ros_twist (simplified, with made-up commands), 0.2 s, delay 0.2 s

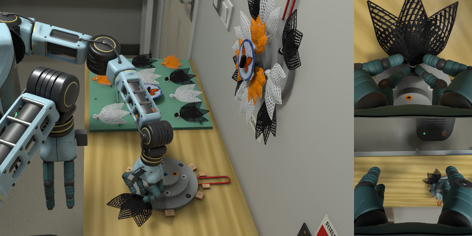R 249 -263 301, 0 0 -100, 0 100 0, 112, tips 19 -66 131, 19 66 131, -19 66 131, -19 -66 131. L 447 -98 26, -12 -12 -99, -71 70 0, 28, tips 19 22 109, 19 -22 109, -19 -12 130, -19 12 130. Base. Camera 323 -842 926, 20 76 -62, 98 -16 11

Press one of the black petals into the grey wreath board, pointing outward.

right_twist: {linear: {x: 0.000, y: 0.000, z: 0.000}, angular: {x: 0.00, y: 0.00, z: 0.00}}
right_gripper: {position: 0.112}
right_thumb: {thumb_x: 0.000, thumb_y: 0.000, thumb_z: 0.000}
right_index: {index_x: 0.000, index_y: 0.000, index_z: 0.000}
right_middle: {middle_x: 0.000, middle_y: 0.000, middle_z: 0.000}
right_ring: {ring_x: 0.000, ring_y: 0.000, ring_z: 0.000}
left_twist: {linear: {x: 0.000, y: 0.000, z: 0.000}, angular: {x: 0.00, y: 0.00, z: 0.00}}
left_gripper: {position: 0.027}
left_thumb: {thumb_x: 0.000, thumb_y: 0.000, thumb_z: 0.000}
left_index: {index_x: 0.000, index_y: 0.000, index_z: 0.000}
left_middle: {middle_x: 0.000, middle_y: -0.038, middle_z: 0.006}
left_ring: {ring_x: 0.000, ring_y: 0.038, ring_z: 0.006}
cmd_vel: {linear: {x: 0.000, y: 0.000}, angular: {z: 0.00}}
